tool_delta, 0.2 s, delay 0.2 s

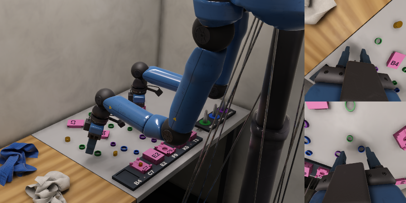R -16 906 1582, 0 100 0, -4 0 100, 63. L -193 905 1325, -26 97 -1, -2 0 100, 36. Base. Camera 966, 2 46 89, 100 -5 0

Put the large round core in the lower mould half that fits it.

R501614499499499456500 L570587517482516548500 B500500500
